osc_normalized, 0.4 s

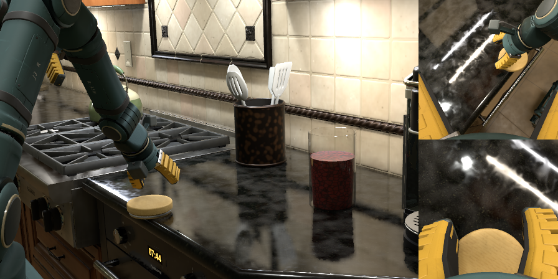R 517 186 63, 52 30 -80, 68 -72 17, 58. L 410 329 306, 54 -54 -64, -81 -54 -23, 87. Camera -63 -1004 439, 51 83 -22, 85 -53 -5

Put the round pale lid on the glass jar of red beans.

[-0.142, -0.086, 0.085, -0.351, -0.230, 0.183, -0.31, 0.001, -0.001, 0.000, 0.000, 0.000, 0.000, -1.00]
